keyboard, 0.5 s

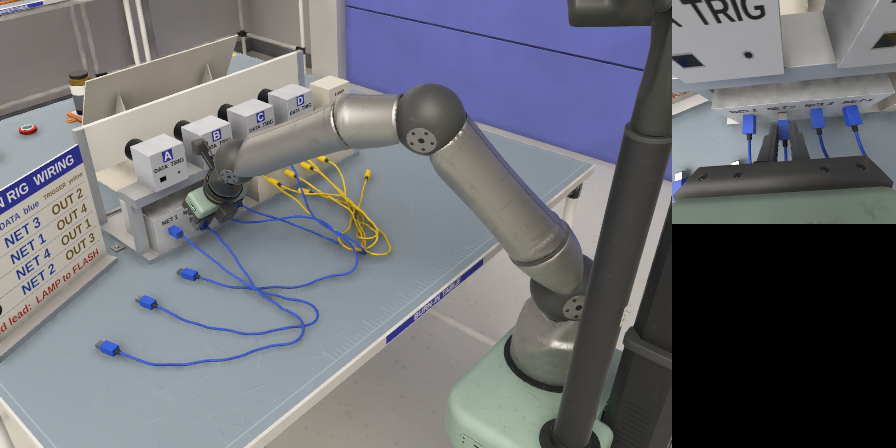R -281 689 1085, -45 79 42, 68 0 73, 15. Base. Camera 752, -1 54 84, 100 2 0

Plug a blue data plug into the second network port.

> a14 w13 x15
